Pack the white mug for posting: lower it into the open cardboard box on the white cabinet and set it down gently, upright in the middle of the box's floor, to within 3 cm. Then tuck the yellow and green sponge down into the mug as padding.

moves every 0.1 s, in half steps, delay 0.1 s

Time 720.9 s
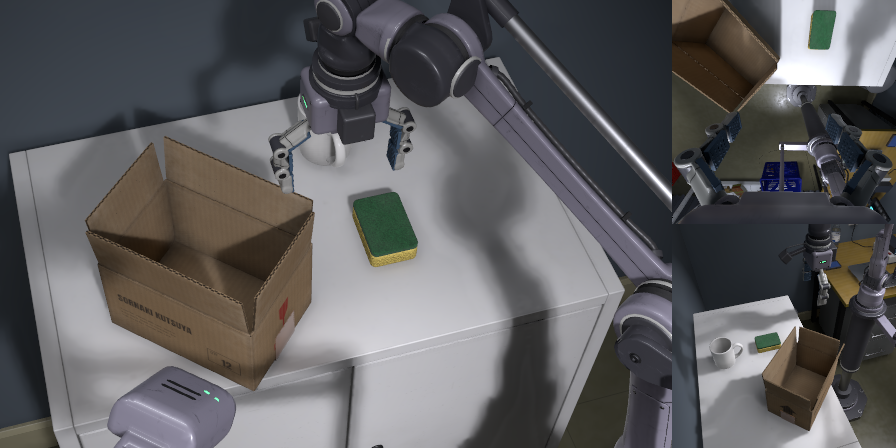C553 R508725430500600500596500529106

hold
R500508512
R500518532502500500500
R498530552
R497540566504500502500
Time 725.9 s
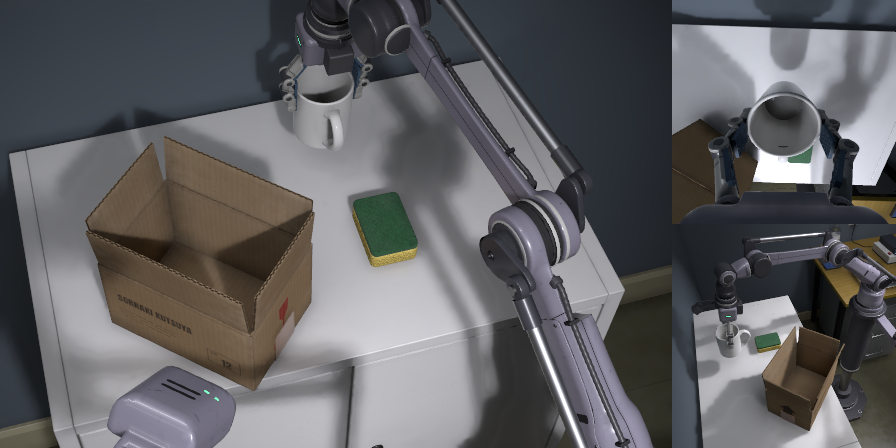C553 R503765498494599513595501530076

R481414436500496502500
R479416436500498502500
R473420432502498502500
R473426430500496502500
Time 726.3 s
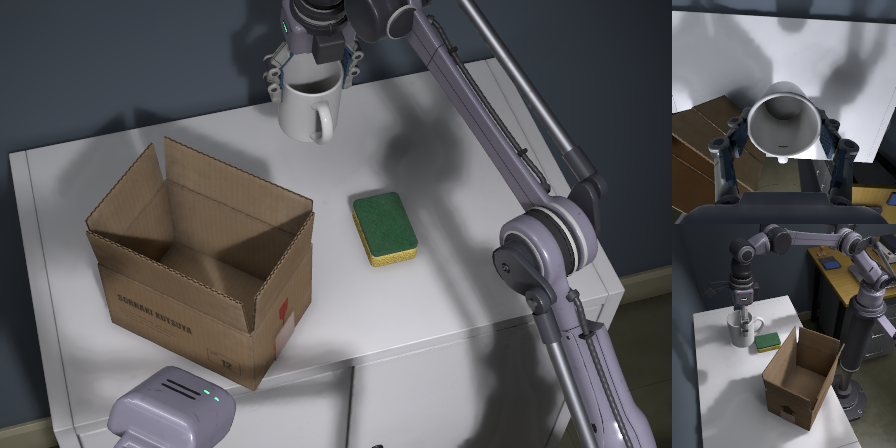C553 R499746483493599514595502532076

R469432426498496502500
R463438422498496502500
R459450420498496502500
R455462418498496502500
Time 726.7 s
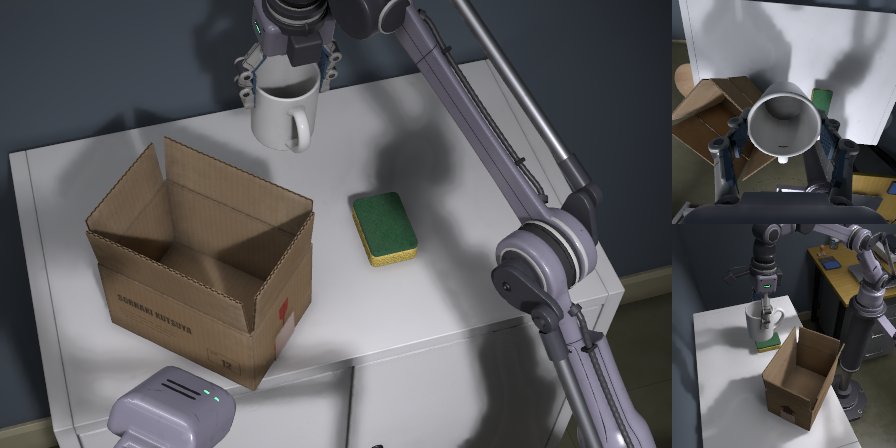C553 R490731464491599513593504536076

R453476418496496502500
R451490422494496500500
R451508432494496500500
R452522440494498500500
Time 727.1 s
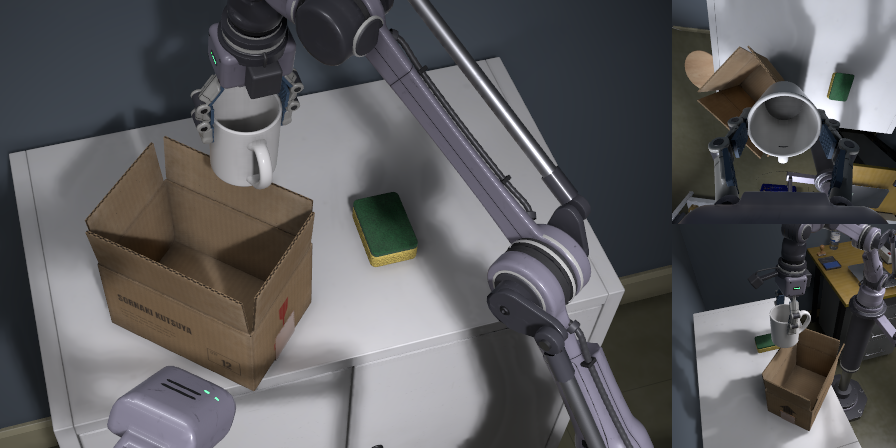C553 R479729447490599510592505538076

R460538452496498500500
R468548466496498500500
R476550480496498500500
R484544490498498498500
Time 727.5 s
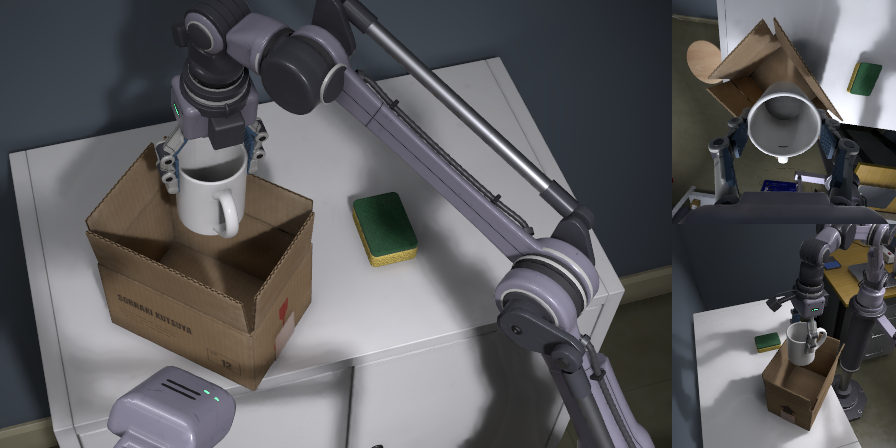C553 R472739439490599507592506539076

R492524494
R498506498
hold
hold
hold
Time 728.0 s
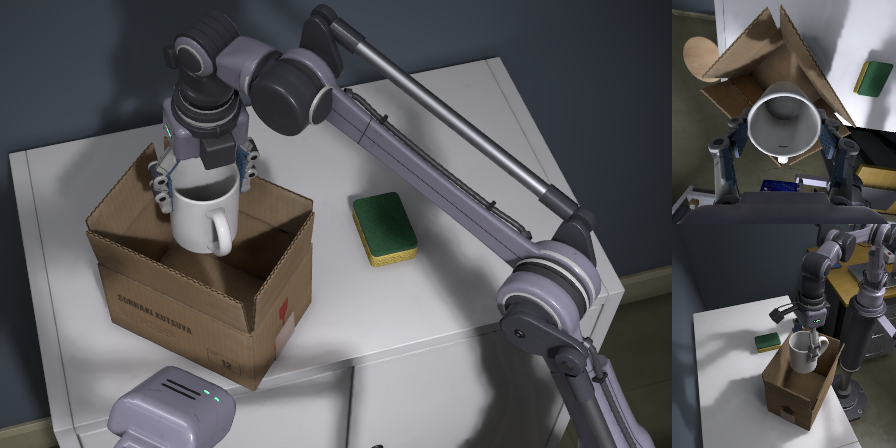C553 R471742438491599507592506540076

hold
R496514500
R494532500498498500500
R492546498498498498500
R490556498498498498500
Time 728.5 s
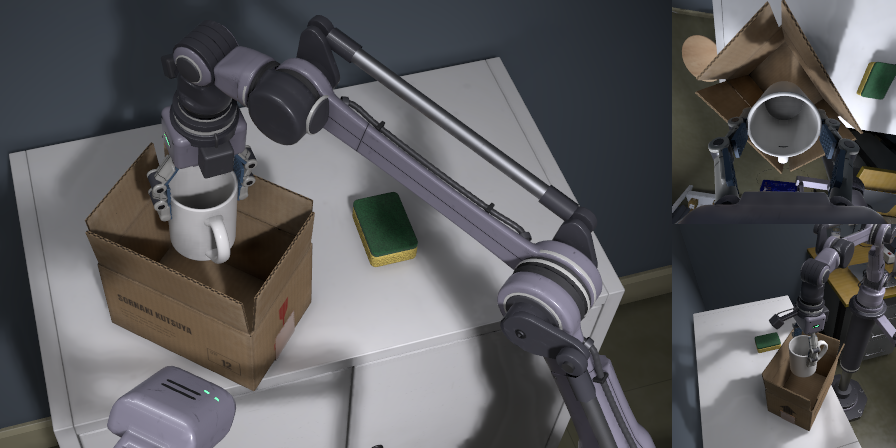C553 R470747438491599506591506541076

R490564498498496498500
R492570500500494496500
R492574502502492496500
R494574504502492498500
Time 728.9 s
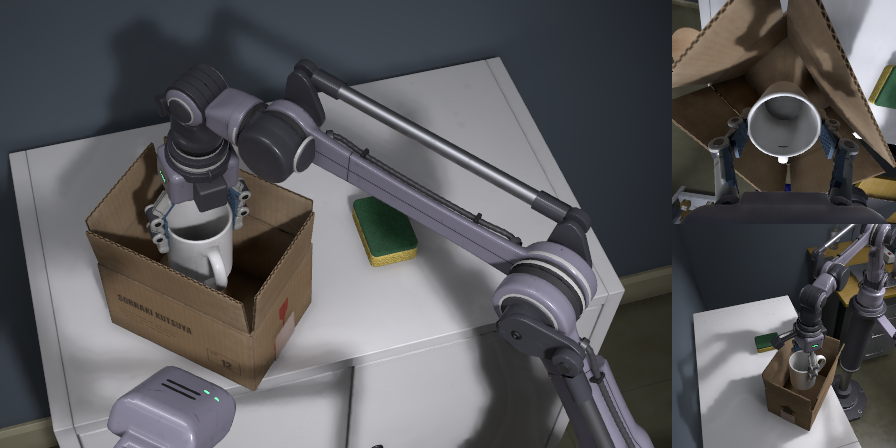C553 R467765438493600506589503545076

R498574506504490498500
R500572506506490496500
R500554504
R500536500
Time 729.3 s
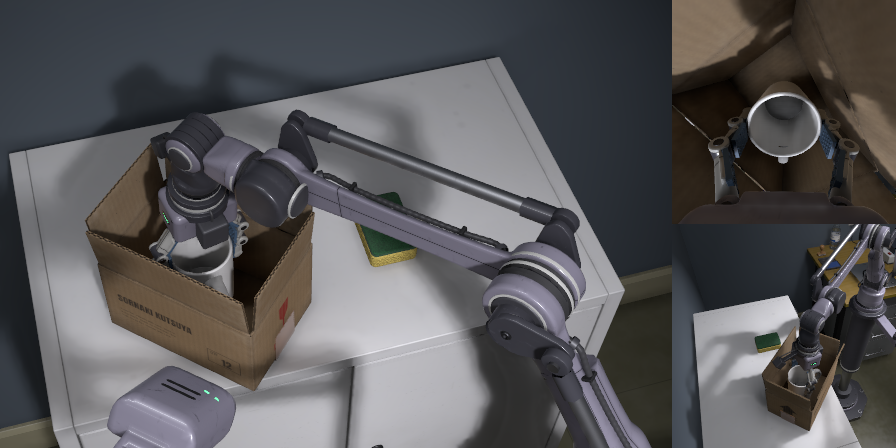C553 R467779439495599508587500550076

R502522500500500500500
R500514500
R500508500
R500506500
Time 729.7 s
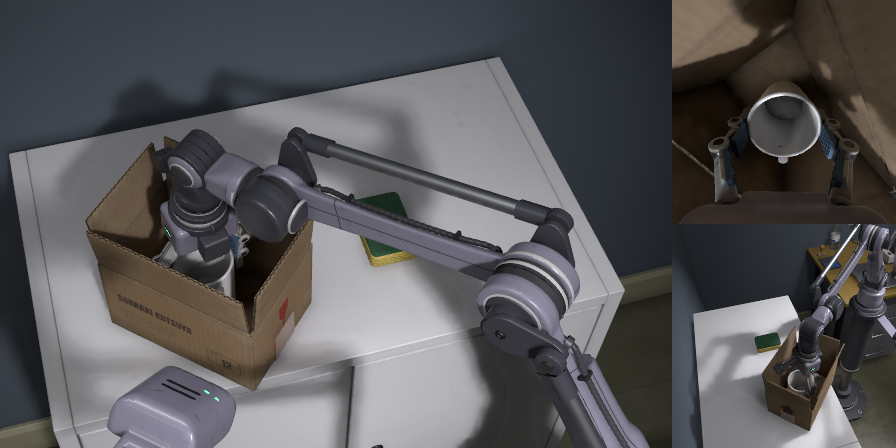C553 R467784439495599509587500550076

R500504500
R500502500
hold
hold
R500498500
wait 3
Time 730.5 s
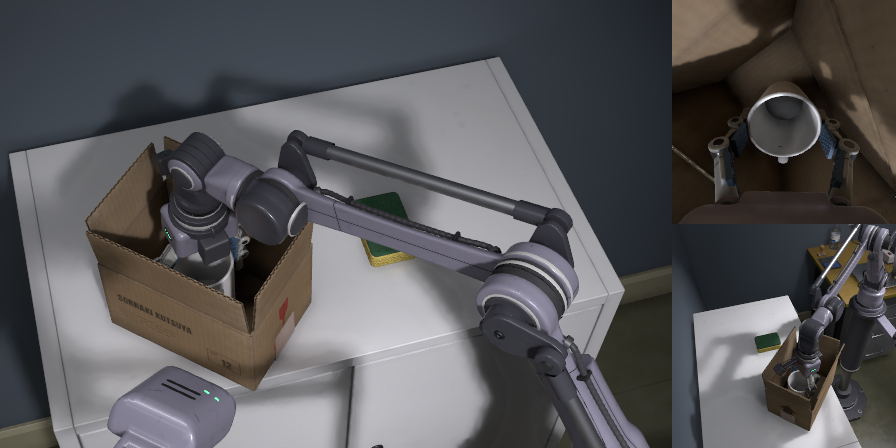C553 R467785439495599509587500550076

R500500500500500500510
hold
hold
hold
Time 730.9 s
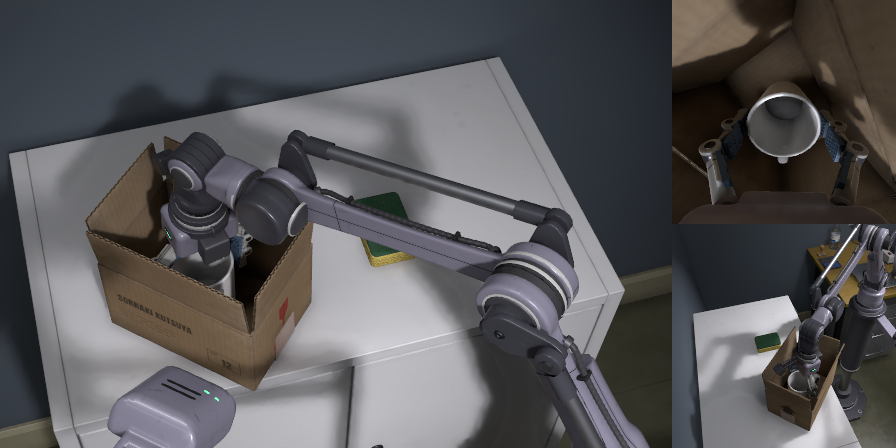C553 R467785439495599509587500550086

R500498500
R500490500
R500478500
R500462500
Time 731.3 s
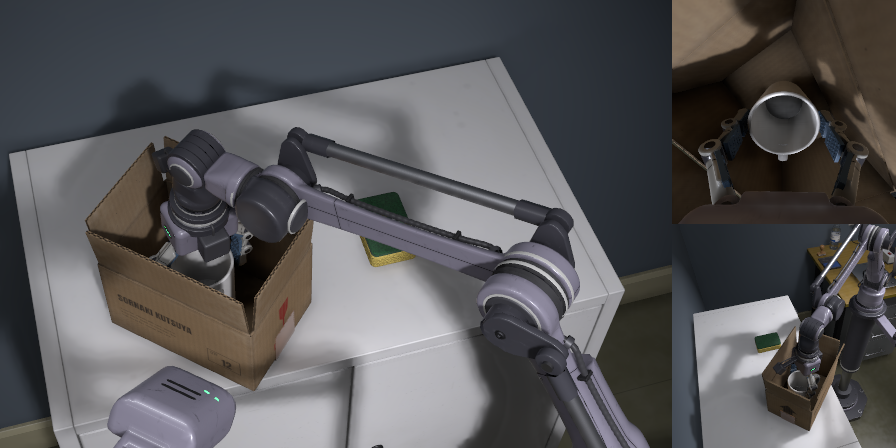C553 R467783439495599509587500550086

R502446498500504500500
R504434494498514500500
R508426490496522500500
R512424488496524502500
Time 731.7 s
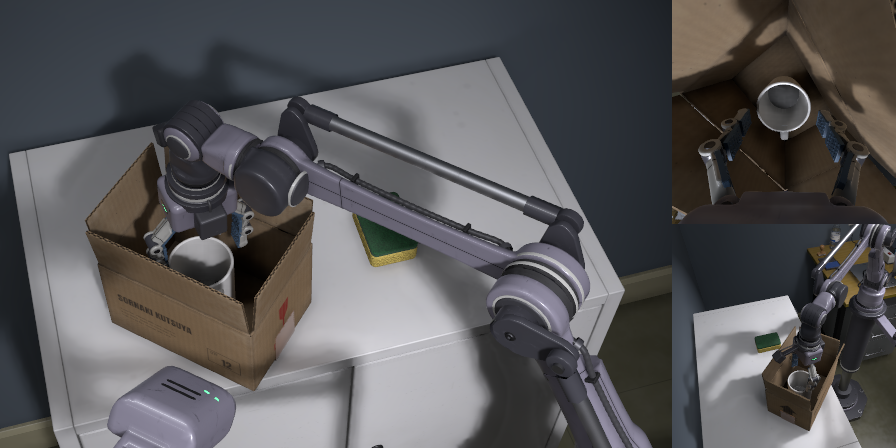C553 R468768438496600507591501541086

R518426490498524502500
R526428494498522500500
R536432502496518500500
R546440512496514500500
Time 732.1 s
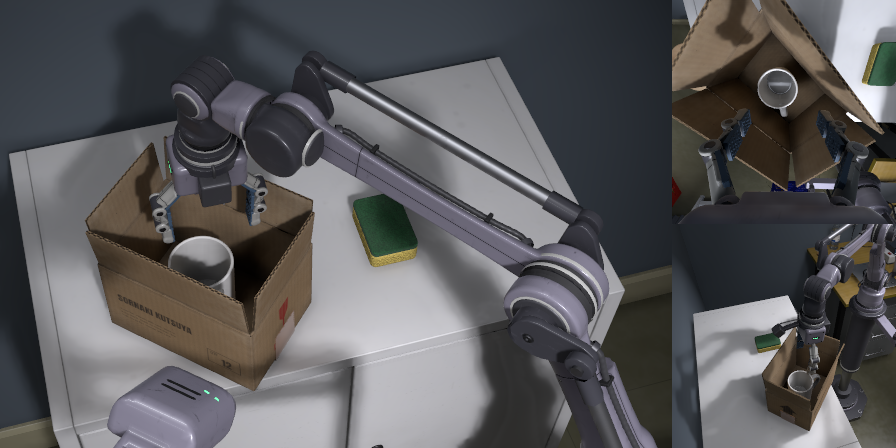C553 R474752437496600506597502526086

R556454524498510500500
R564468537498508500500
R570480549498506500500
R576494555498502500500
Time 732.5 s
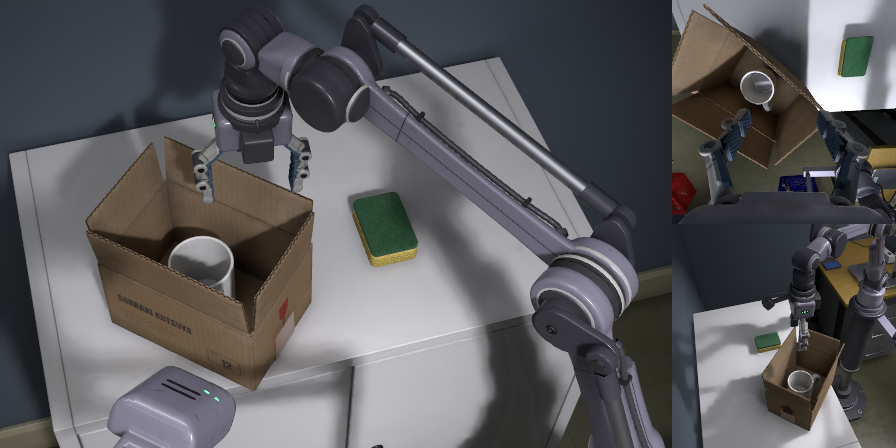C553 R486744443496600504598503520086

R578510557498500500500
R578526557498500498500
R576540555498498498500
R572556549498496498500
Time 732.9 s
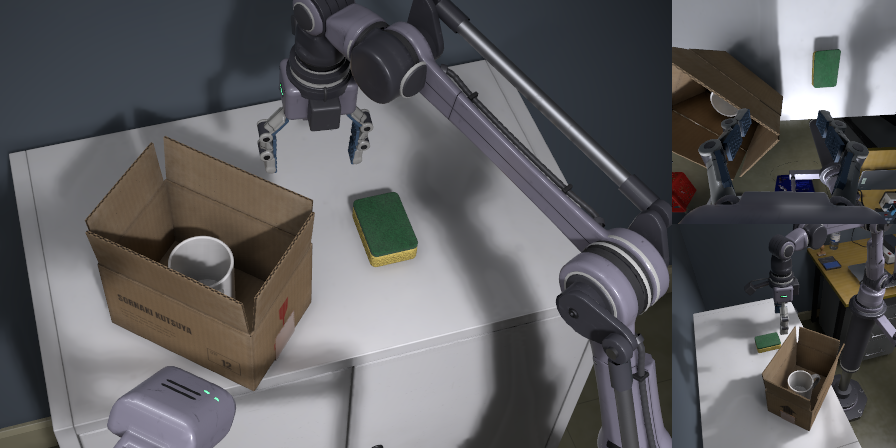C553 R505749457496600502598503520086

R566568541498494498500
R558578534498494496500
R552586530498494496500
R546590526500494496500
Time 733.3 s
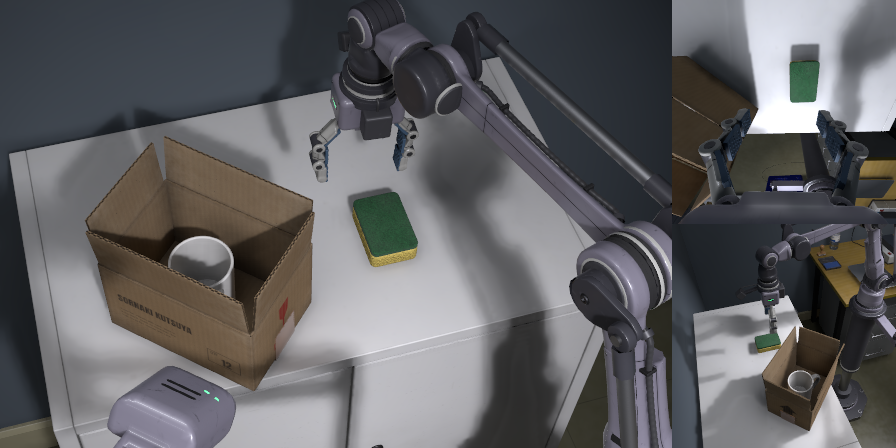C553 R516764465498600501597502524086

R538590520500494496500
R528586516
R520580510498496498500
R510572504
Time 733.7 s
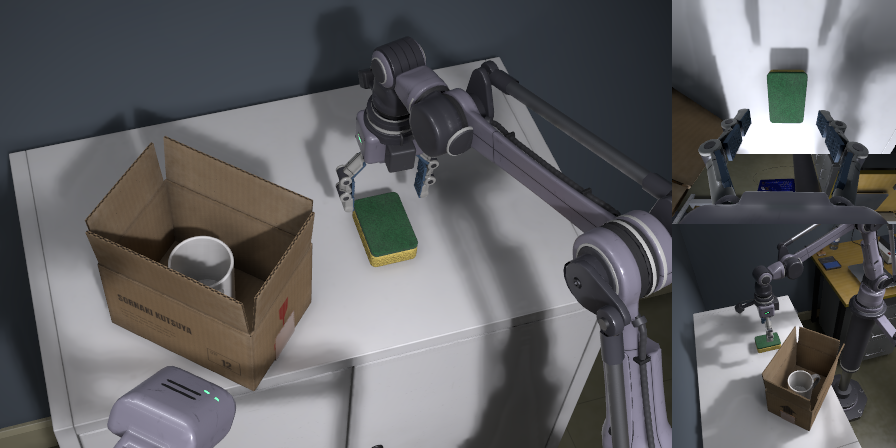C553 R524784469500600500596500527086

R502560500
R500544500
R500530500
R500520500
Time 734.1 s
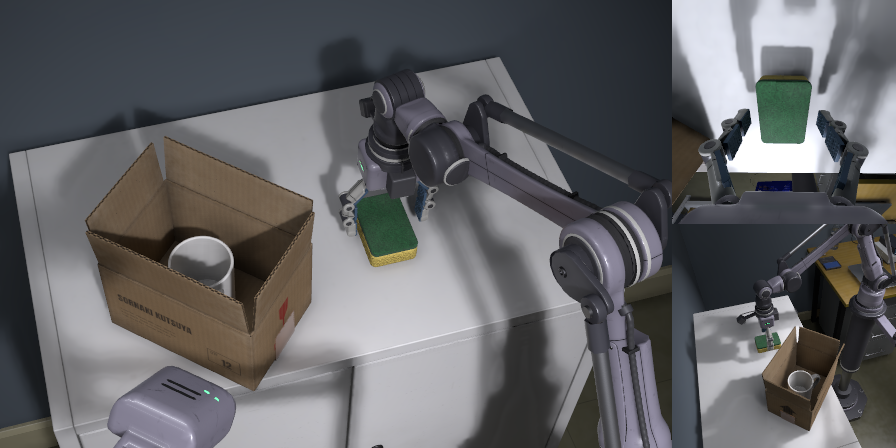C553 R525797469500600500596500528086

R498512500
hold
hold
hold
R500500500500500500462
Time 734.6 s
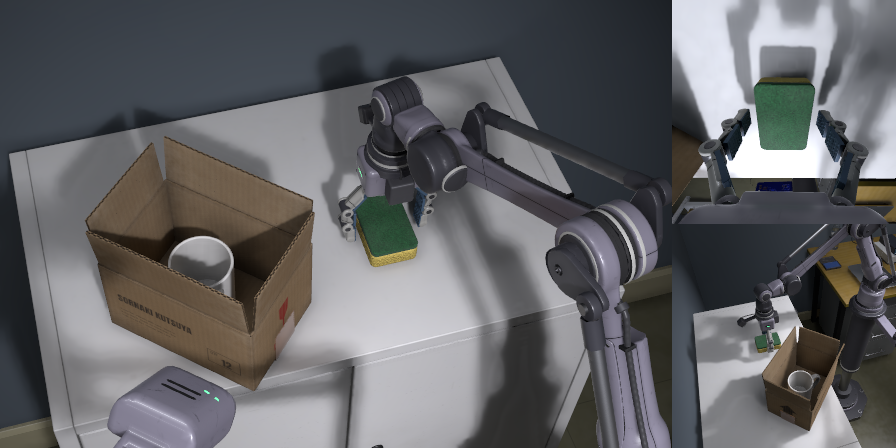C553 R525798469500600500596500528086

hold
hold
hold
hold
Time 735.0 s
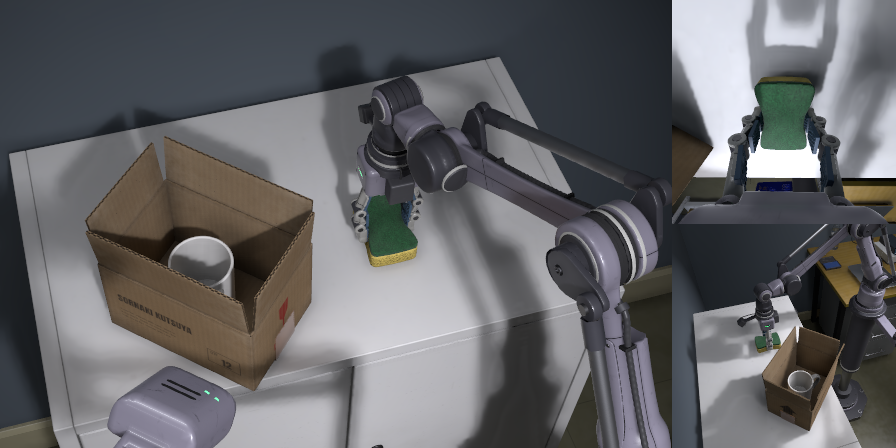C553 R525798469500600500596500528051

hold
R500500500500500500497
R500494500
R500484500
R500470500
